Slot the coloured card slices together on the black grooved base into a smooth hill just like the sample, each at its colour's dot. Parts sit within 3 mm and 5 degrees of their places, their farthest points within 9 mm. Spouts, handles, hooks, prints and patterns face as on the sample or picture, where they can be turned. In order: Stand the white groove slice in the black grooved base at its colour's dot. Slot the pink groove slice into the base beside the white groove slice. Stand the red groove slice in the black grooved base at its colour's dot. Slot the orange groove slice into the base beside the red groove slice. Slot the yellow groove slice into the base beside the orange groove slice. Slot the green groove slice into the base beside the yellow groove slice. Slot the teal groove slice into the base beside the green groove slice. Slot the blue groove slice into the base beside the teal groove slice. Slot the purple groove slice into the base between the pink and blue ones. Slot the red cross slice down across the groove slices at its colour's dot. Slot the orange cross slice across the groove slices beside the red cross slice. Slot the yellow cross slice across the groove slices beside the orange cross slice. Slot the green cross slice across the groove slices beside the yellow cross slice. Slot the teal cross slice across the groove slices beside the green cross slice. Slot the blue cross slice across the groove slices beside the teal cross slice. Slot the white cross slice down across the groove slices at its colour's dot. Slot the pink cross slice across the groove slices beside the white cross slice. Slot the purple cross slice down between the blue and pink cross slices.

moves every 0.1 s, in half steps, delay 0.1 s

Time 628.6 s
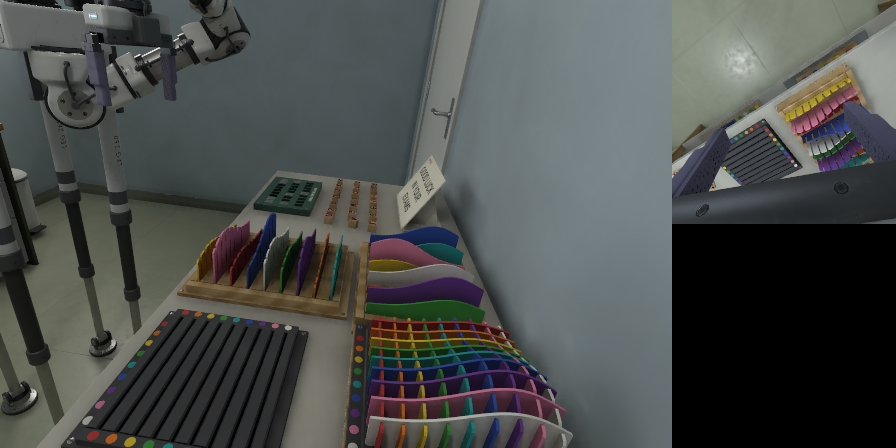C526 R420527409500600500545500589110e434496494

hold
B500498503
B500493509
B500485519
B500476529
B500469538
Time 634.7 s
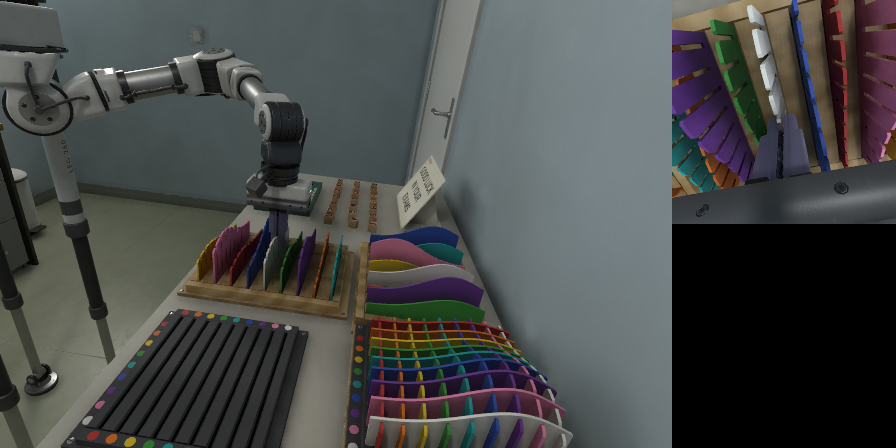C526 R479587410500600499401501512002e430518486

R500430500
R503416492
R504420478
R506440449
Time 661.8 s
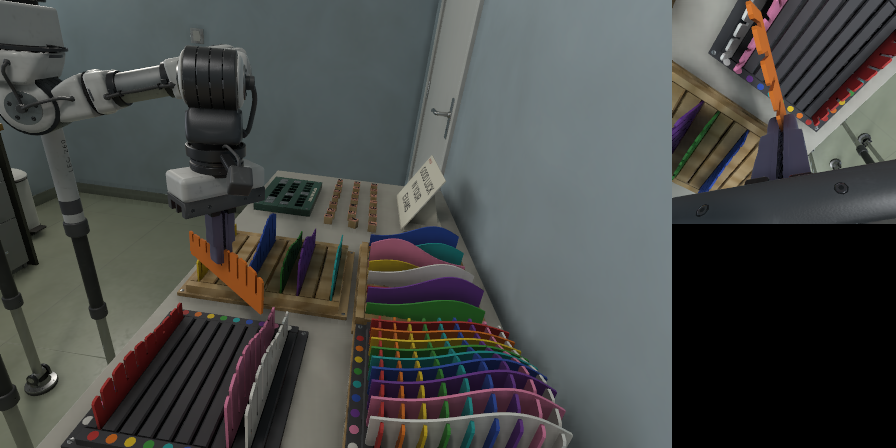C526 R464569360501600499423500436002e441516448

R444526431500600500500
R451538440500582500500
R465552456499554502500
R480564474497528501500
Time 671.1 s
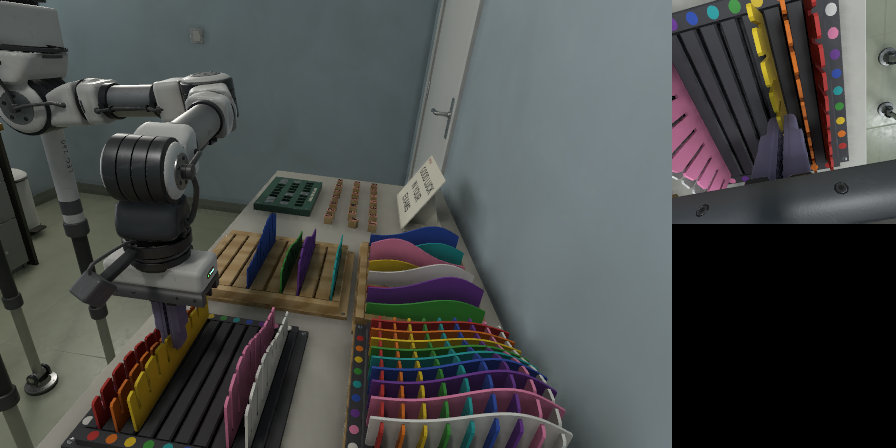C526 R455590342502600503401502511002e443527430

R501508492
R500508494496500501500
R501510498491500501500
R501512503491500501500
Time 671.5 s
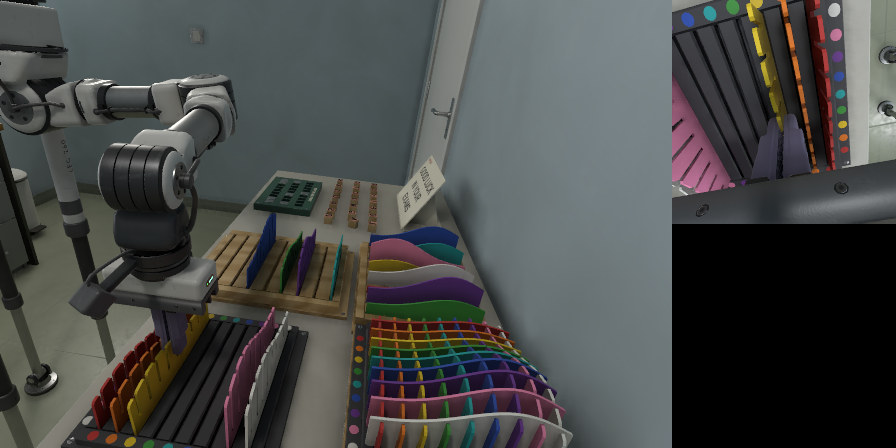C526 R455591342502600504401502511002e443527429

R501514503493500502500
R499508502
R499502502500500500500
hold
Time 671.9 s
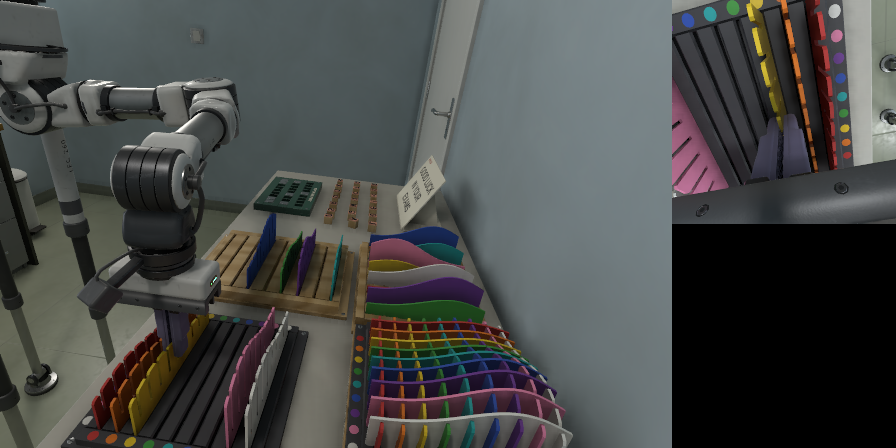C526 R455592342501600499401501511002e443529433

hold
R500502500502500501510
hold
hold
hold
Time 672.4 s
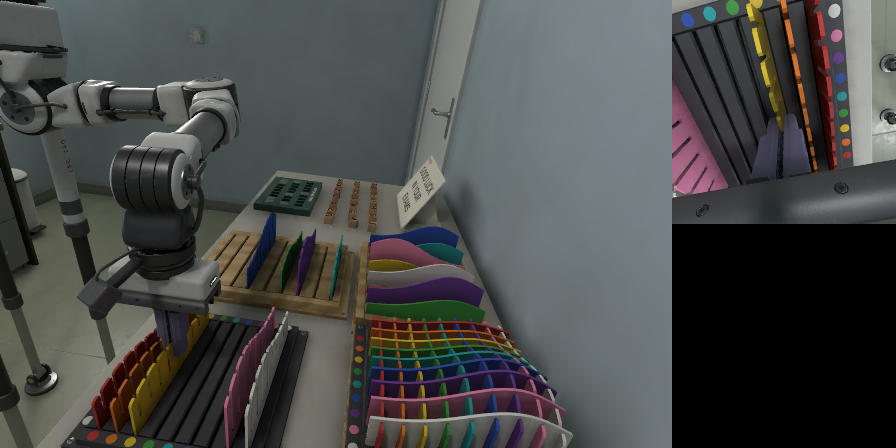C526 R455592342501600499401501511002e443529433

hold
hold
R500490500
R500476500
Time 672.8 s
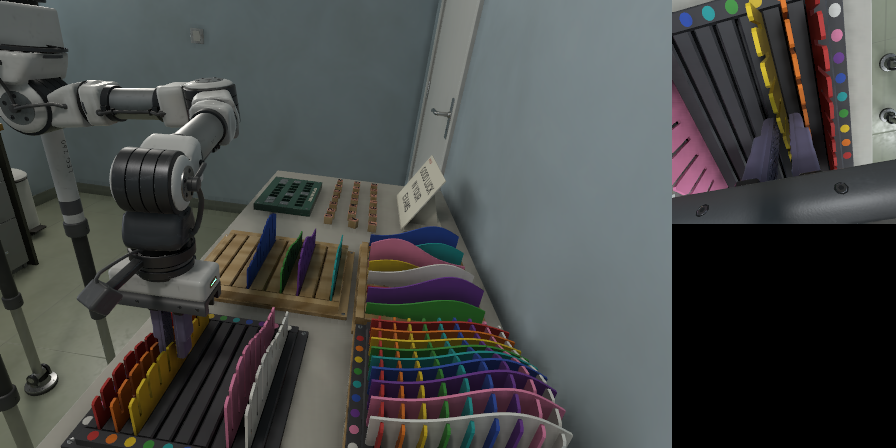C526 R455593342501600499401501511012e443529432

R501454503
R504434508
R513428524
R525436549
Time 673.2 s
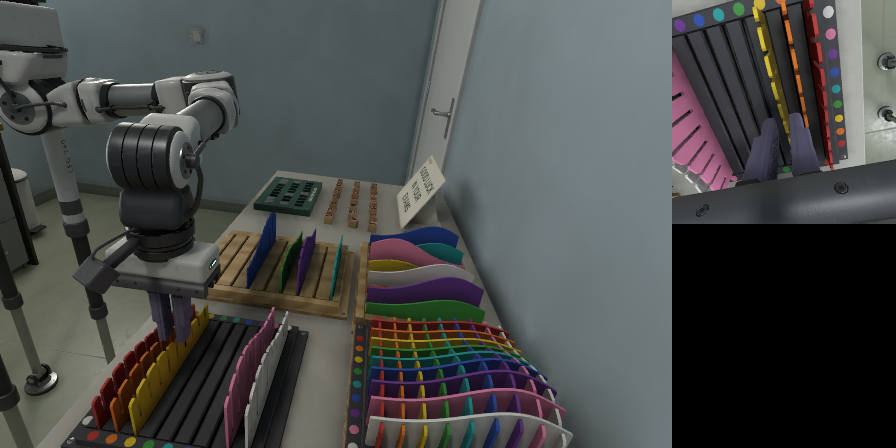C526 R455585343501600499401501511012e443525433

R538456577
R545474599
R551488612
R554496617
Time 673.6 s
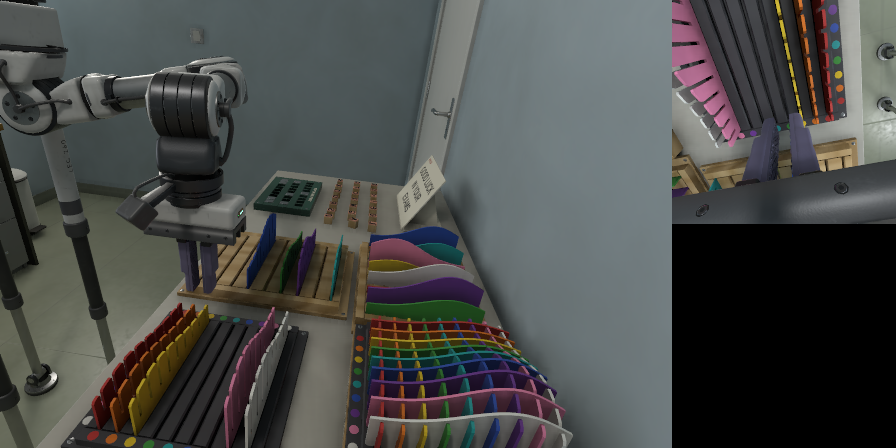C526 R462575356501600499401501511012e442520445

R554500617
R553500614
R553500614
R553500614
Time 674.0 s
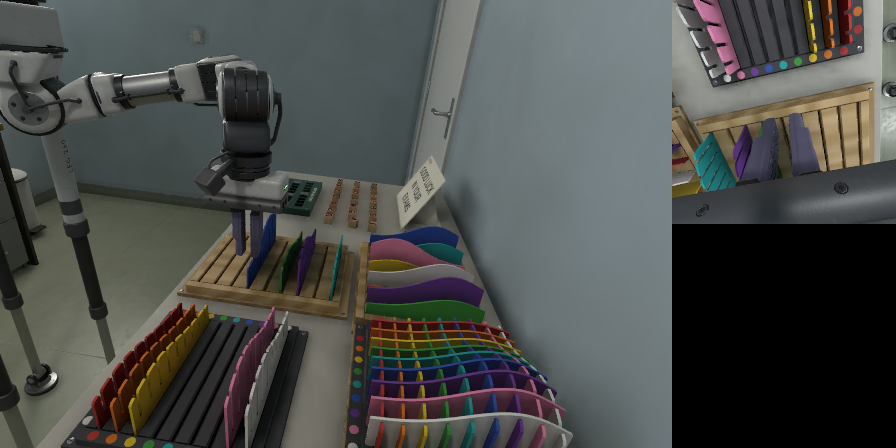C526 R473574379501600499401501511012e440520465

R551508612e476514572
R549520607e476520566
R539538586499498502500e482526551
R525556556e491532531
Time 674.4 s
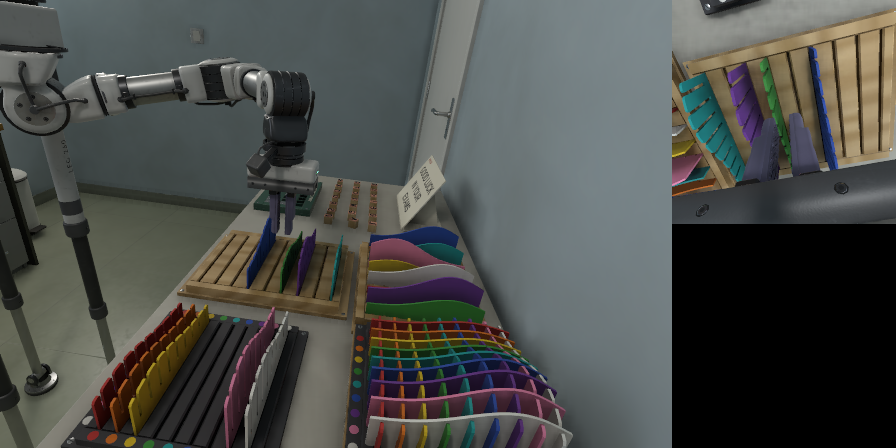C526 R483576402501600499401501511012e435522480

R512564526
R504562508
R500544500
R501526498
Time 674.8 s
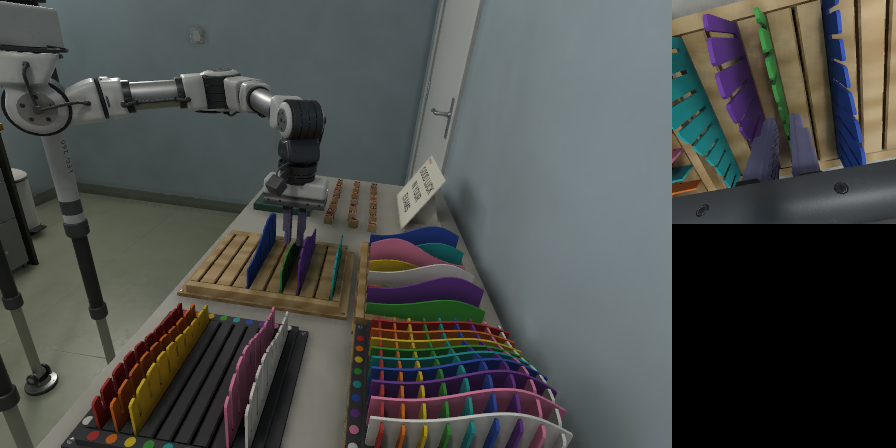C526 R487587410500600499401500511012e434529484

R500510500
R500502500
hold
hold
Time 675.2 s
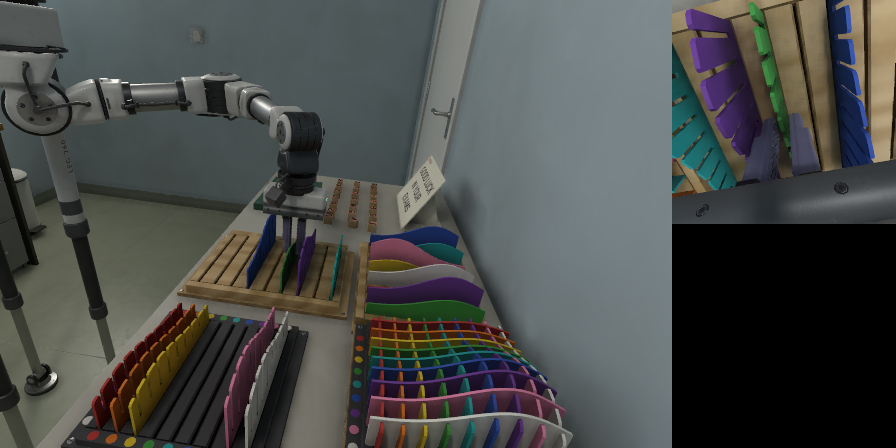C526 R487591409501600499401501511012e434530484

R500500500500500500488
hold
hold
hold
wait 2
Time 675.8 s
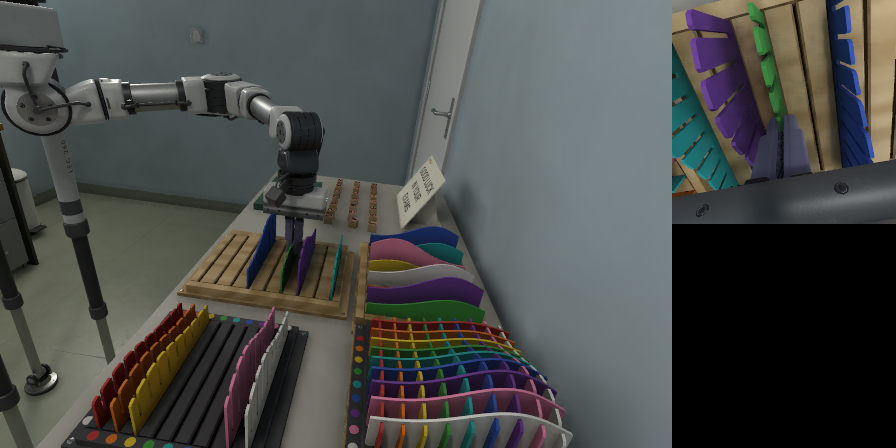C526 R487591409501600499401501511002e434530484

R500492500
R500478500
R499458497
R497438490
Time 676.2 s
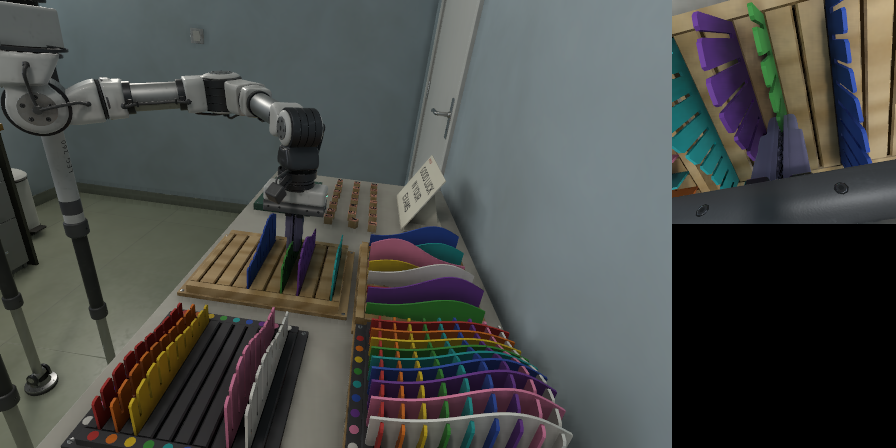C526 R487588409501600499401501511002e434529484

R488432468
R477440439
R467458409
R459474390
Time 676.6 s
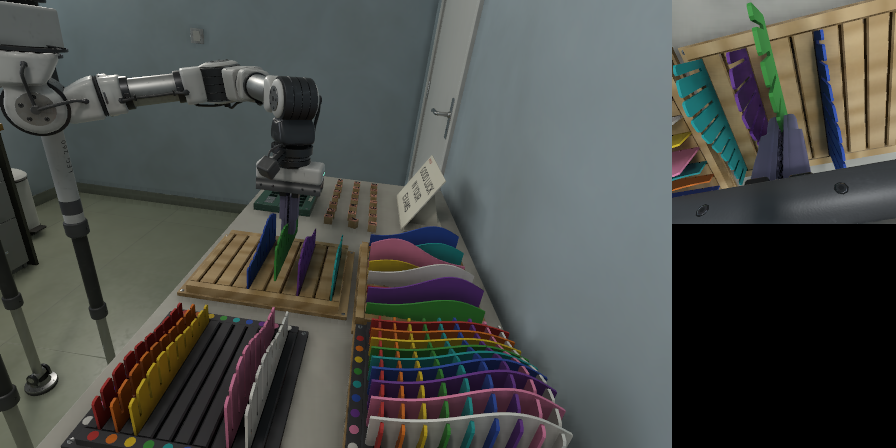C526 R483576401501600499401501511002e435523480

R454486379
R453494377
R453496377
R453494377
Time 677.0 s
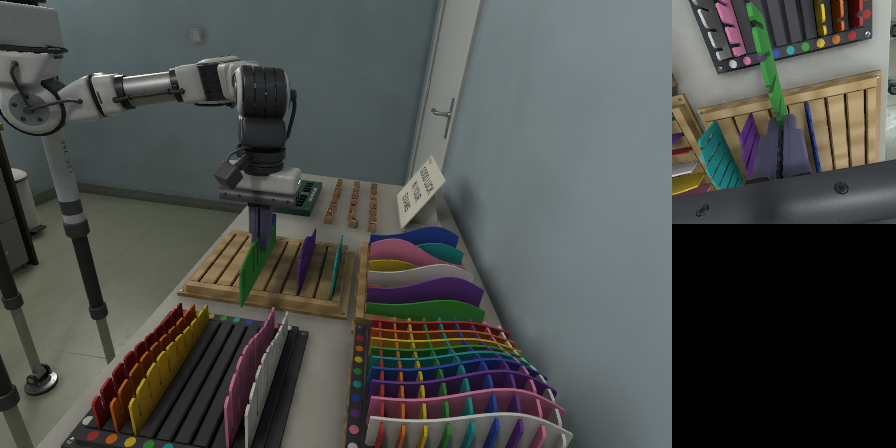C526 R474573377500600499401500511002e440520464

R453496377
R453500377500502500500
R459514390
R465532409
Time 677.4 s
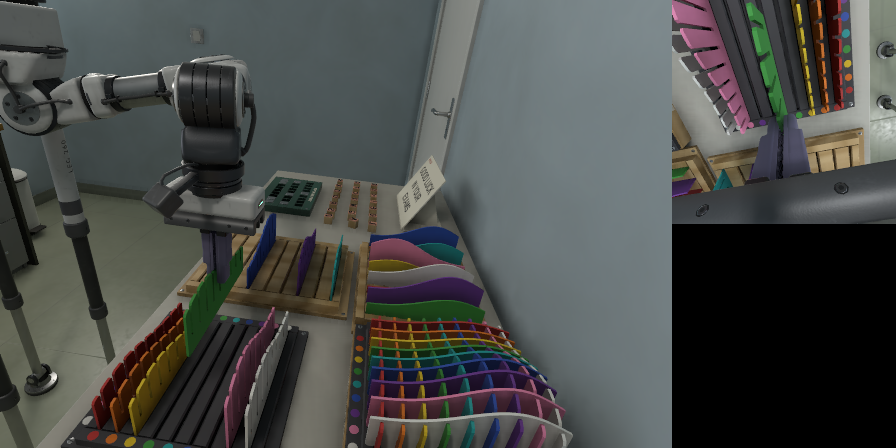C526 R465573353500600499401500511002e442519444

R475550438
R486560467
R498554489
R501534498
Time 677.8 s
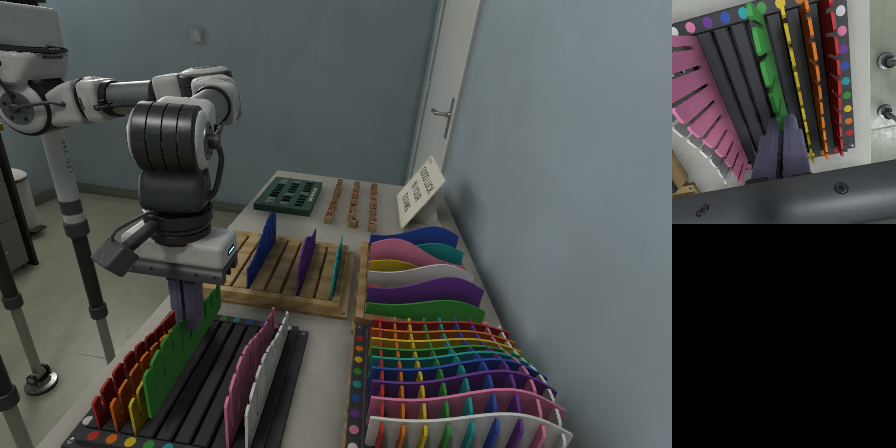C526 R460583342500600499401500511002e442524431

R500512500
R499502502
hold
hold
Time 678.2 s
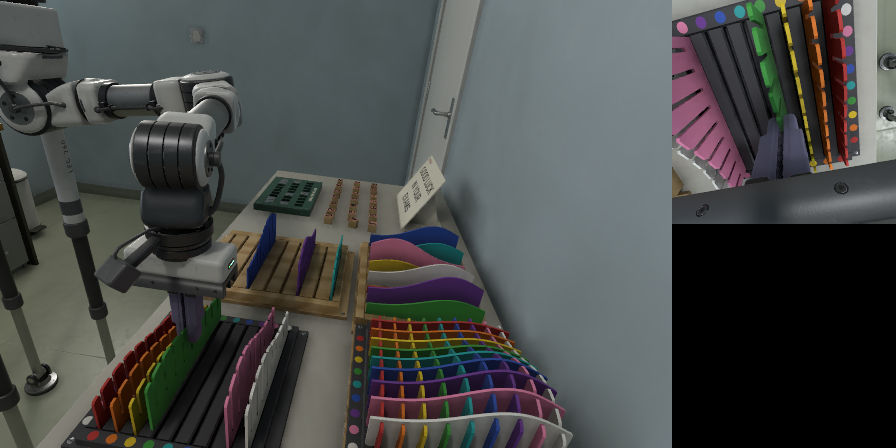C526 R460586342500600499401500511002e443526431

hold
R500506500505500498500
R500514500508500496500
R500518500508500496500
R500518500
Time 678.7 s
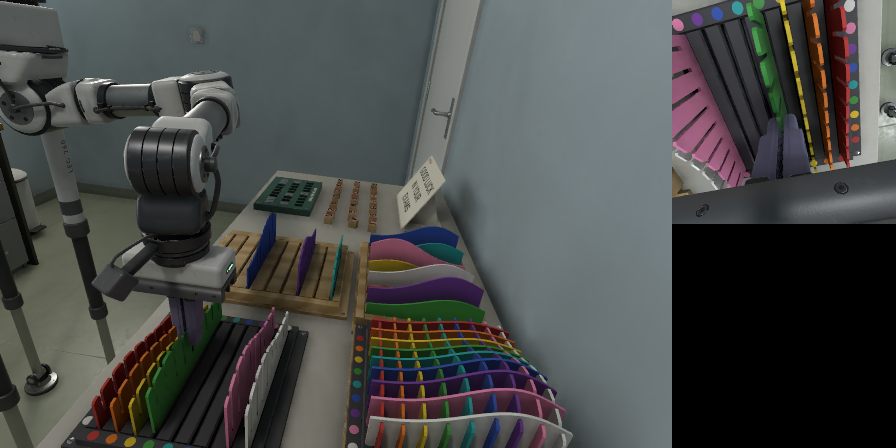C526 R461587342502600502401502511002e443526430

R499512496
R499506491
R500506494496500501500
R499510497491500501500
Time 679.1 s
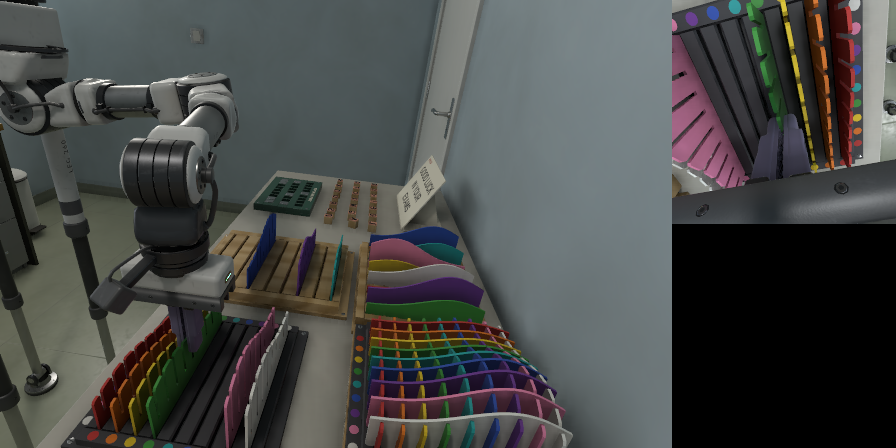C526 R460589341502600503401502511002e443527428

R499512502489500500500
R501514503
R501508503497500501500
R500502500
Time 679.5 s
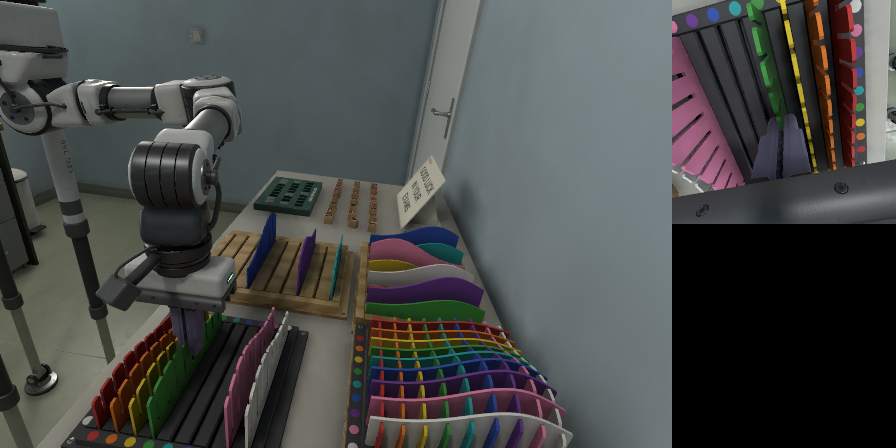C526 R461591341502600499401502511002e443528431

hold
R500502500
hold
hold
R500502500500500500510
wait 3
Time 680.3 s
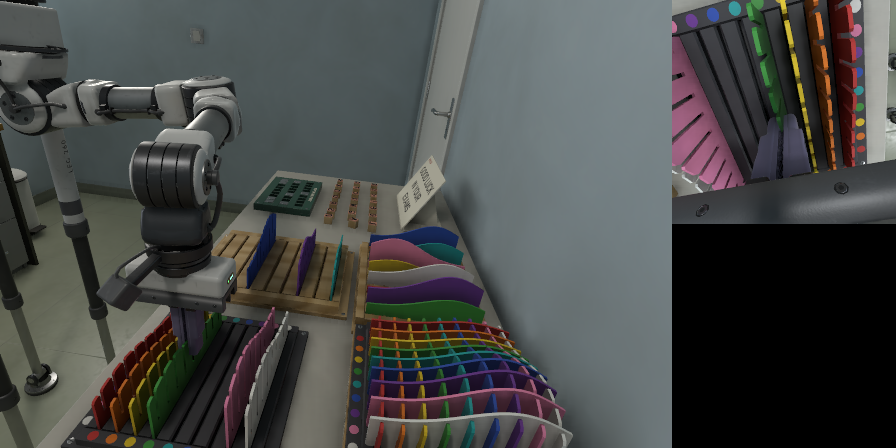C526 R461591341502600499401502511007e443528431

R500490500
R500472500
R503450503
R507430509
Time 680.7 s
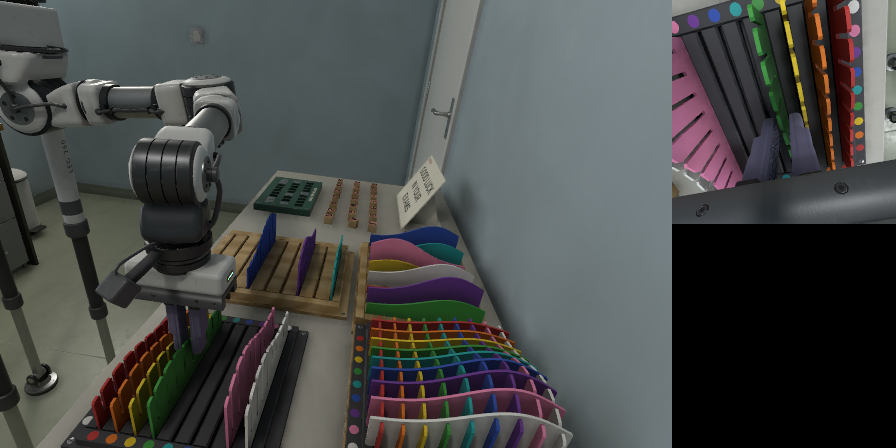C526 R460588341502600499401502511012e443526432

R520426526
R541436553
R558458580
R573478598
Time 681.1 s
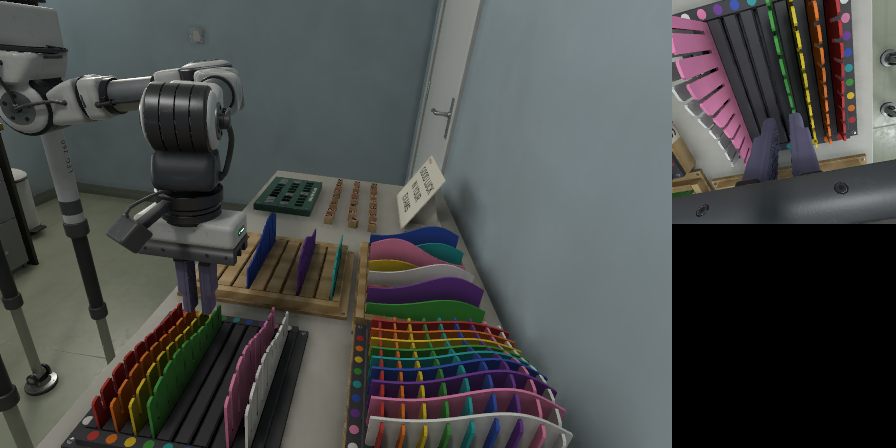C526 R464575347502600499401502511012e442521436

R577492606
R581496607
R580498609
R580498609502500501500
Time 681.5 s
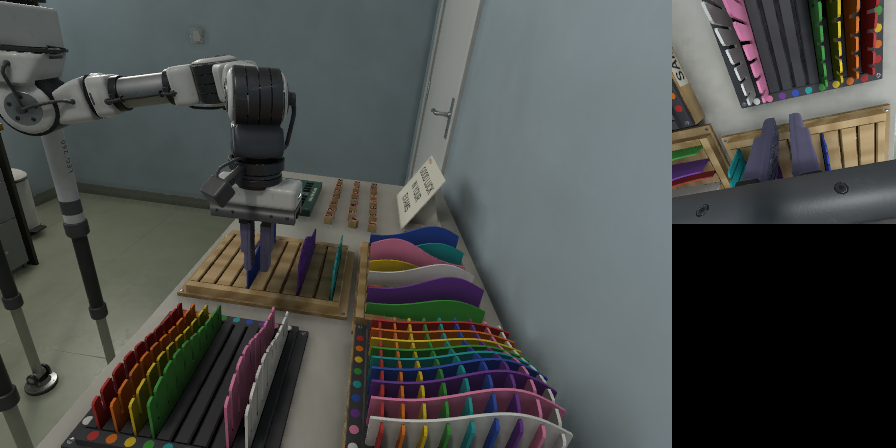C526 R481572370502600499401502511012e442520454

R580498609
R581498607
R579506607
R574516601500500500500
